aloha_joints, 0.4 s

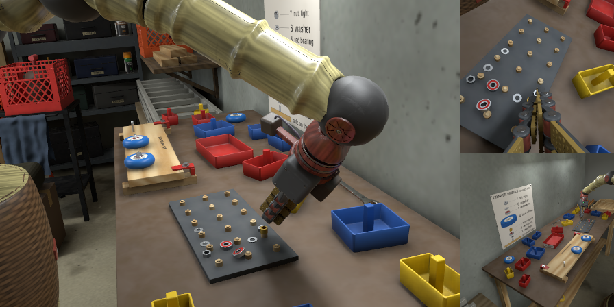R joints 45 54 17 50 25 93 9, 571 -371 59, -7 66 -75, 88 39 27, 0. Torso joints 210. Base. Camera 274 -959 387, 35 88 -31, 92 -39 -7
[0.782, 0.940, 0.294, 0.876, 0.436, 1.625, 0.161, 0.00, 0.210, 0.000, 0.000, 0.000]

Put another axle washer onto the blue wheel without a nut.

[0.791, 0.956, 0.296, 0.876, 0.479, 1.649, 0.166, 0.00, 0.210, 0.000, 0.000, 0.000]
